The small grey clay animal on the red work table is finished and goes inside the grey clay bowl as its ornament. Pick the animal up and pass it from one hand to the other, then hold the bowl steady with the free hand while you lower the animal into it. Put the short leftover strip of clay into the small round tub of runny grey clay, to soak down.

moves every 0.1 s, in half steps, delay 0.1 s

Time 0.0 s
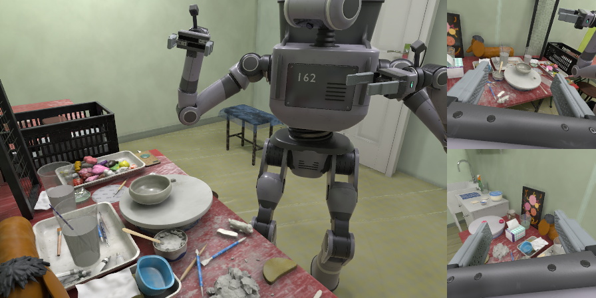C525 R479526472495507400401483504094e468592537 L591547452401509485485498599094e690597471

hold
R506512494503498502500
R514530485508494502495
R523552472516488505500
R532570465522482506492
R538582459526478506500
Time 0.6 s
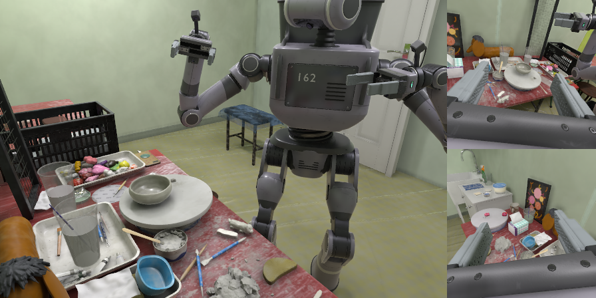C525 R482534468501515401402481497086e470594538 L591547452401509485485498599094e690597471

R540588456528478507496
R541592457530478508500
R540590459527478509497e506508501
R539588460528476507500e503504495
R538588459530476508497e502498489
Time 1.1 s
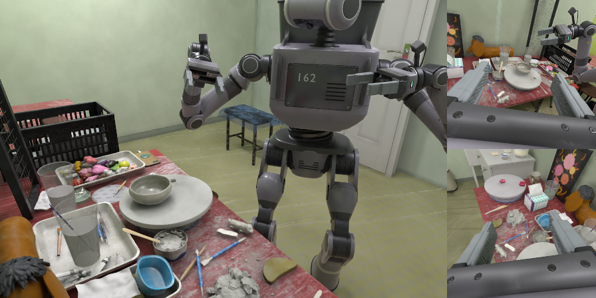C525 R493557457518539410407478472079e472598540 L591547452401509485485498599094e690597471

R537584461530478508500
R537584461528478507497
R537586461528478507500
R536586463527478509496
R536584463527478509500e512502456
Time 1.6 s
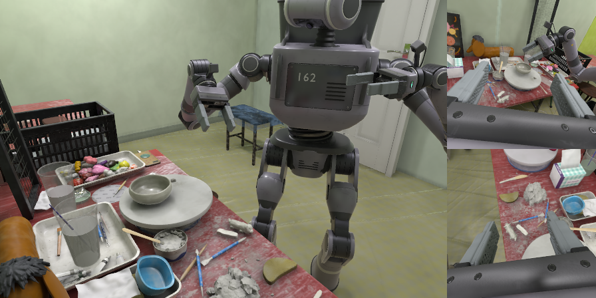C525 R503580447532562428417482448069e472596535 L591547452401509485485498599094e690597471

R536584463528478507497e519504448
R538586462530476508500e522502443
R536586463528478507497e523500444
R535584465525480508500e528500444
R531576467524482507500e530500448
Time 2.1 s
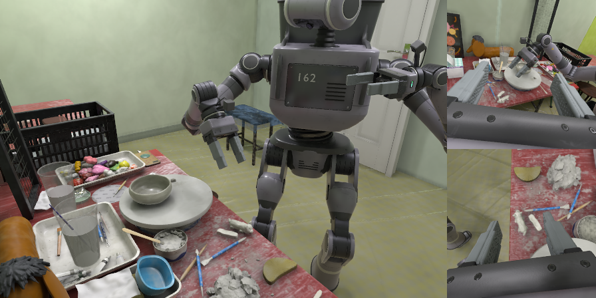C525 R513603437539580454430493429063e477597522 L591547452401509485485498599094e690597471

R525560473519484507500
R518542481514488504500
R511524490508494502500
hold
hold
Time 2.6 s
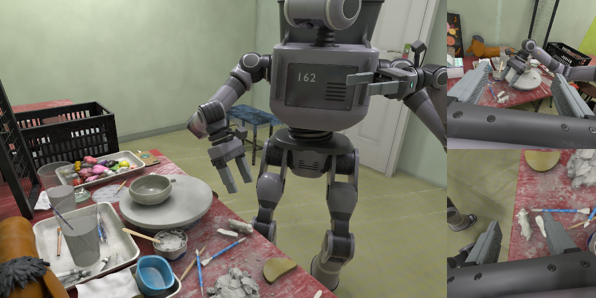C525 R518615432539587470439500421063e482596512 L591547452401509485485498599094e690597471

hold
hold
R497518501500498500496
R496536502501496503491
R495558504501496505500
R494568503500494507487
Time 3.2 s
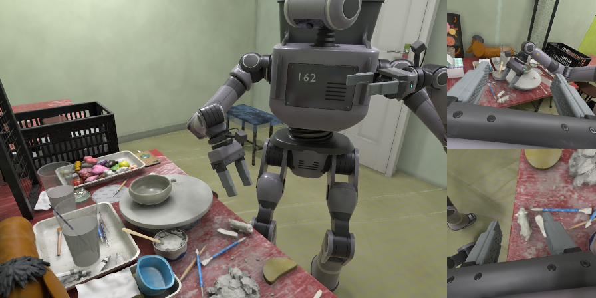C525 R518618432539587470440500420063e483597513 L591547452401509485485498599094e690597471

R493572505500494507500
R493568505500494507500
R495550504501496505500
R498534503
R500516500501498503500
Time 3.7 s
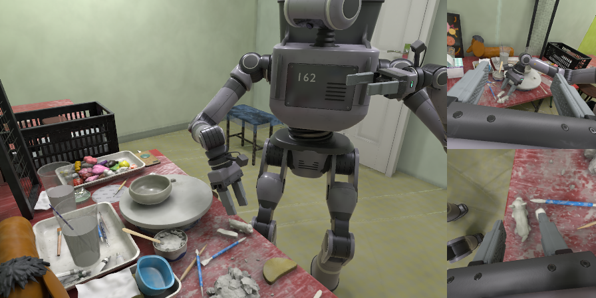C525 R517635433535590473444497417050e483601517 L591547452401509485485498599094e690597471

R500508500499500502497
R500500500500500500500
hold
hold
hold
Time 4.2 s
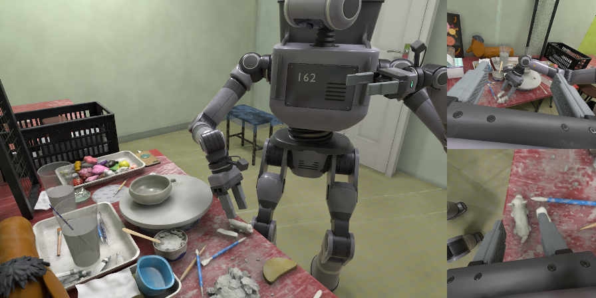C525 R517637433535590473445497417048e484601517 L591547452401509485485498599094e690597471

hold
hold
R500518500500500500494e507510504
R499534502500498500493e510514506
R499542502
R498536499
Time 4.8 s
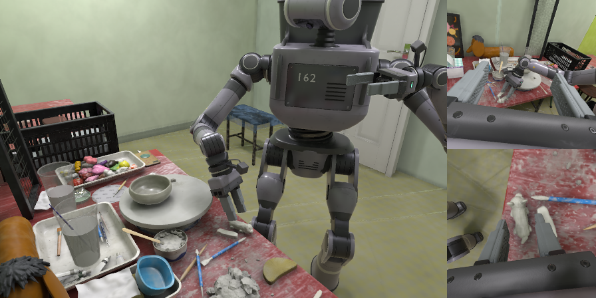C525 R516641434535590474445497416040e485603518 L591547452401509485485498599094e690597471

R500536500
R500530500
R499518502
hold
hold
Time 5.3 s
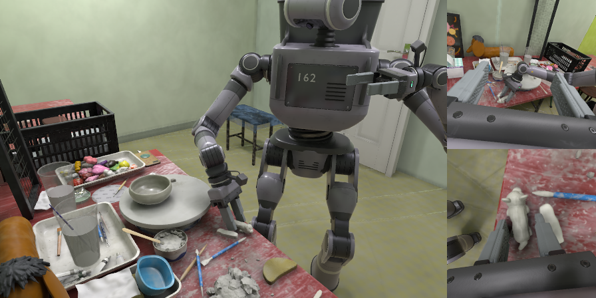C525 R516648434535590474445497416040e486604519 L591547452401509485485498599094e690597471

R500500500500500500481
hold
hold
hold
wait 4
R500480500 L488512497500502493497
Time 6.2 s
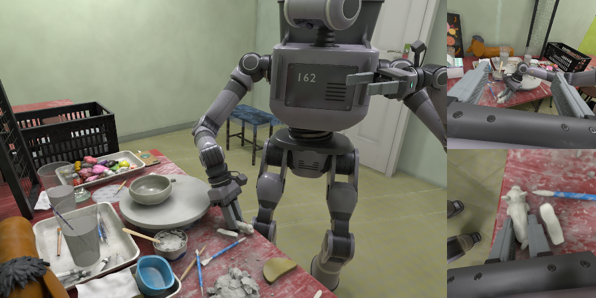C525 R516649434535590473445497416022e486604519 L591547452401509485485498599094e690597471

R502456501 L474528494499506486492
R501432503498496499500 L457544491501508478500
R504420509498492499500 L446554489500510472486
R508410518498482496500e483480493 L440560488500512468500
R512408528497474494500 L439564485500514465495
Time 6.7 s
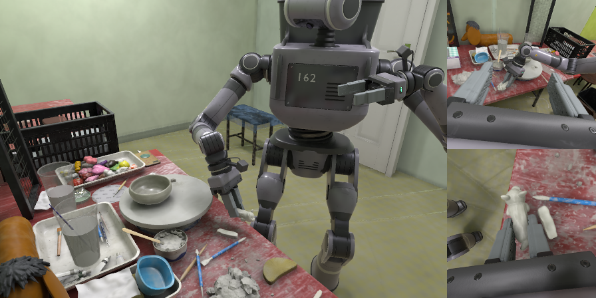C525 R517636435536590474448496415022e483601518 L583555450403523491490499600080e685594464

R515412534497468494500 L439564485502514464500
R515418539495464493500 L441564486501514463494
R514428536496466491500 L441562486500514465500
R511440529498472492500 L443562487500512465495
R509456521499480495500 L444562486501512466500
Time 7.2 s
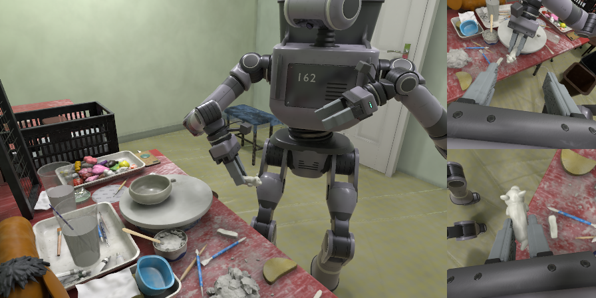C525 R520614443547586482472495404022e478595517 L567572446415552503504500600069e669588453

R505470515499486497500 L442564485501512466494
R502486508 L439564485501512466500
L437566489500512468500
R500500500 L437562493500510477500
L438558499498506483500
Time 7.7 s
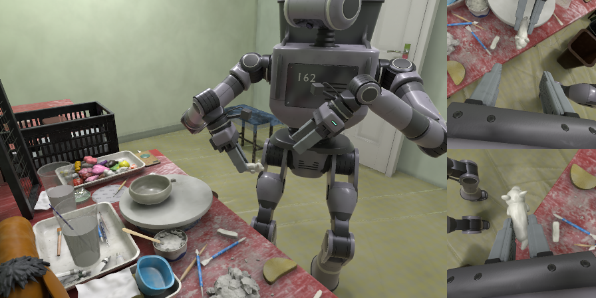C525 R521607446551585486483495402022e477593516 L552589443435575513514496599058e649582447

L442552503
L448544507499500497500
L457536507
L469524505
L485512503
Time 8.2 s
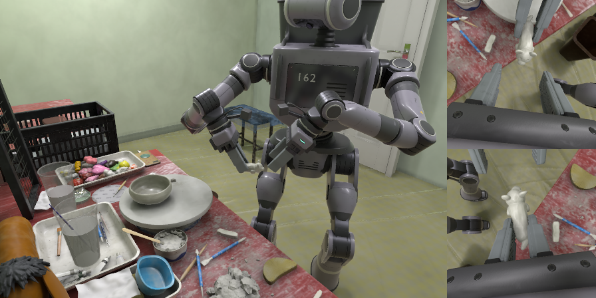C525 R521608446551585487482495402022e477593516 L537602443442580515517495598058e635581449

L495504501
hold
hold
L489504503500500500487
L475508506500500500486
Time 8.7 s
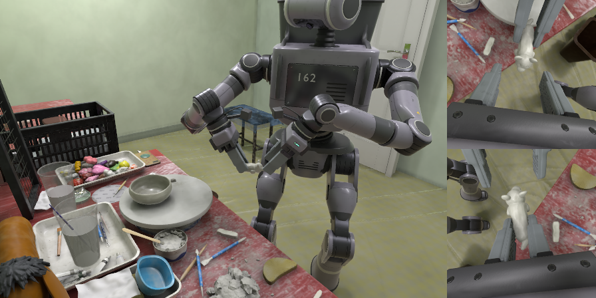C525 R521608446551585486482495402022e477593516 L535603444442580514517495598058e634582449

L470514508
L474516505
L477518503
L479514504
L489510503
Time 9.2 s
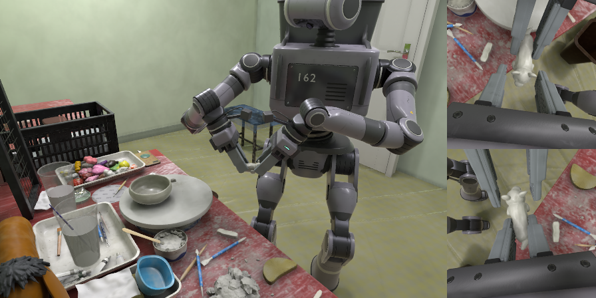C525 R521608446551585487482495402022e477593516 L529607445442580515517495598044e628582451

L497504501
hold
L500500500500500500481
hold
hold
hold
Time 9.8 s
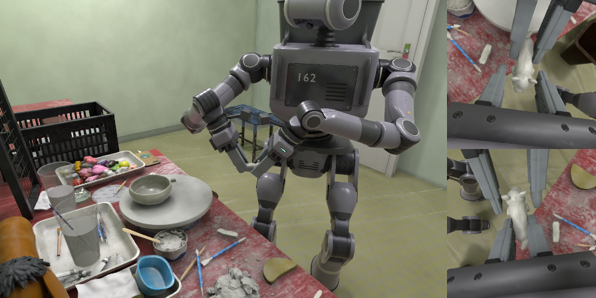C525 R521608446551585486482495402022e477593516 L527608446442580514517495598044e627582452

hold
hold
R500500500500500500518
hold
hold
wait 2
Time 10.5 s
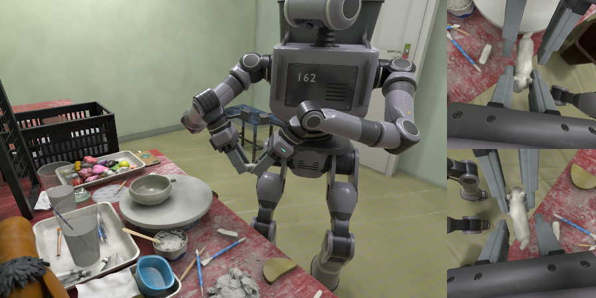C525 R521608446551585486482495402040e477593516 L527608446442580514517495598026e627582452

hold
R490494501e487486506
R472482504e471470513 Le498506503
R449474508500504500500e466464519
R430474505500510500500
R418480501502520501500
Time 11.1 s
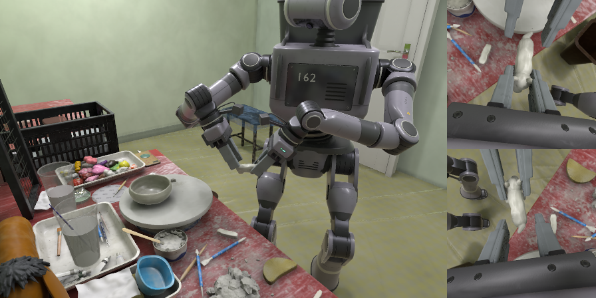C525 R514604447551585486481495402040e472588518 L527608446442580514517495598026e627583452

R415494495504530500500
R419504488504536500500
R420510486503540502500
R423512485503540502500
R425512486503540502500
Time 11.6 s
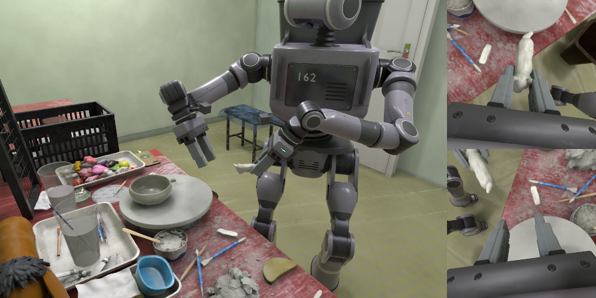C525 R492604445544586474453498412040e467584525 L527608446442580514517495598026e627583452

R425510486505540503497
R426510487505538503500
R425510486503540502500
R424510488503540502500
R424510488503538502500e499498497
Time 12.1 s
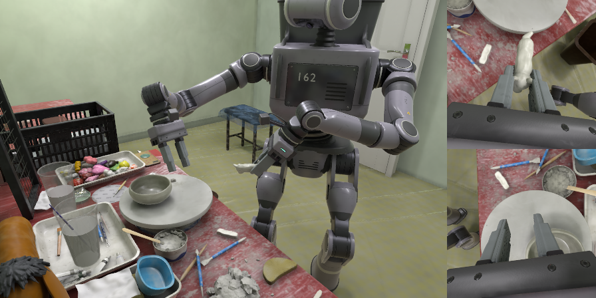C525 R472607441532588465425500434037e465581528 L527608446442580514517495598026e627583452

R424510488505538503500
R422512487505540503500
R419512488502540504500
R418518489502532504500
R420526490502522501500
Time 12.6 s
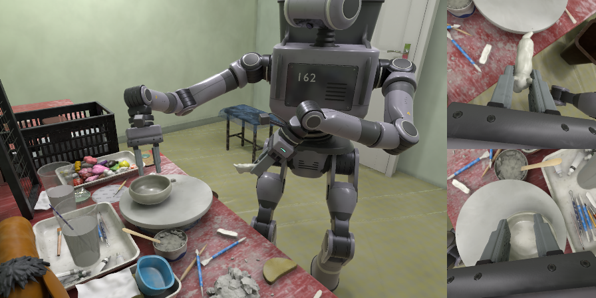C525 R452610438516590460407500463037e464580526 L527608446442580514517495598026e627583452

R433530491502512501500
R450526494
R470518496
hold
hold
